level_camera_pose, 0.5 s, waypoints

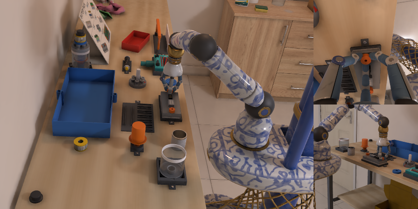R 150 937 1526, -2 100 1, 83 2 -56, 19, tips 0 -17 146, 15 9 146, -16 9 146. Base. Camera 994, 5 56 83, 100 -9 0
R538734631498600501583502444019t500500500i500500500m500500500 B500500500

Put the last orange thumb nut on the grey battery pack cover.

R538734631498600501583502444029t500495500i505503500m496502501
